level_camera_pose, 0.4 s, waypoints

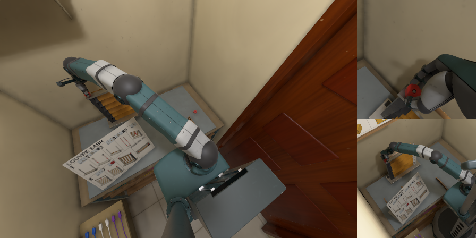R -561 543 503, -7 98 -19, -67 9 74, 23, tips 14 28 124, 21 66 125, 4 66 124. Base. Camera 1695, 0 86 51, 100 0 0
R360636376493598481433509574023t500500500i500500500m500500500 B500500500

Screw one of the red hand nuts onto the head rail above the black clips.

R360636376457588480458500591009t502514497i500491497m500496499
